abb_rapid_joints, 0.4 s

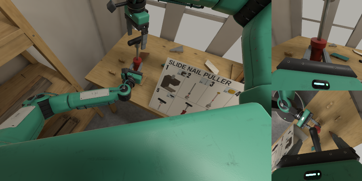R joints 100 29 -89 98 -80 95 -42, 573 -92 302, -2 0 -100, 93 36 -2, 110. L joints 50 20 -90 107 -40 -59 -88, 575 -100 136, 88 -48 -2, -48 -88 0, 35. Torso joints 678. Base. Camera 120 -12 631, 49 -8 -87, -17 -99 0
T_ROB_R: MoveAbsJ [99.6,29.3,-88.6,98.0,-80.0,95.1,-41.6], vmax, fine, tool0;
T_ROB_R: g_MoveTo 110.0;
T_ROB_L: MoveAbsJ [49.7,20.1,-90.5,107.1,-40.5,-59.1,-87.9], vmax, fine, tool0;
T_ROB_L: g_MoveTo 34.9;
Set_torso [677.7];
Set_base [0.0,0.0,0.0];

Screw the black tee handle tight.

T_ROB_R: MoveAbsJ [99.6,30.1,-88.6,98.7,-79.7,95.4,-41.7], vmax, fine, tool0;
T_ROB_L: MoveAbsJ [49.6,20.1,-90.5,107.0,-40.1,-59.1,-87.9], vmax, fine, tool0;
T_ROB_L: g_MoveTo 0.0;
